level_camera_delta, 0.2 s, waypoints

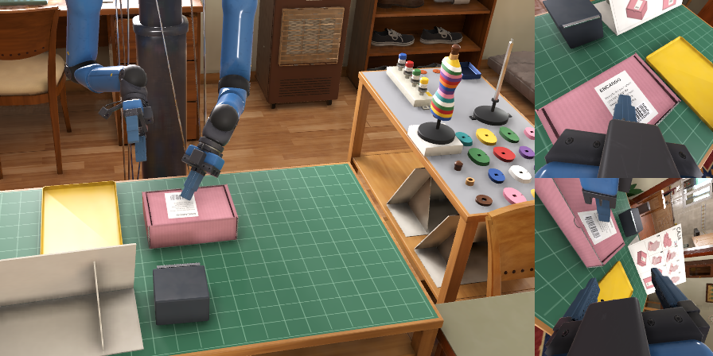R -281 1019 1578, 16 47 -87, -8 -87 -49, 93. L -141 1092 1481, -38 70 -61, -84 0 54, 0. Base. Camera 1190, 4 57 82, 100 -6 0

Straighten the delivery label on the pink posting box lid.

R500500500500500500500 L498511510500500500500 B500500500
